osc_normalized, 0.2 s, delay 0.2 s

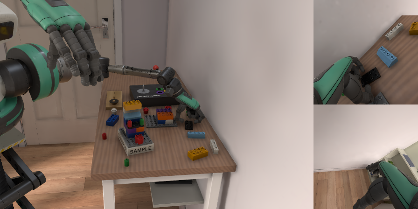R 536 -2 385, 0 0 -100, 100 0 0, 96, tips 15 -12 123, 21 106 124, 4 106 125, -13 107 122, -28 104 102. L 533 572 7, 0 -1 -100, -89 -45 0, 24, tips 16 -19 107, 17 -74 108, 6 -44 74, -10 -40 66, -22 -39 60. Base. Camera 905 -315 537, -46 78 -43, 85 53 4

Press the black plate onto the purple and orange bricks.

[0.000, 0.000, 0.000, 0.000, 0.000, 0.000, -1.00, 0.000, 0.000, 0.000, 0.000, 0.000, 0.000, 0.000, 0.000, 0.000, 0.000, 0.000, 0.000, 0.000, 0.000, 0.000, -0.001, 0.000, -0.010, 0.000, 0.000, 0.000, 0.63, 0.003, -0.013, 0.000, 0.000, 0.022, 0.000, 0.000, 0.000, 0.000, 0.000, 0.000, 0.000, 0.000, 0.000, 0.000, 0.000, 0.000, 0.000]
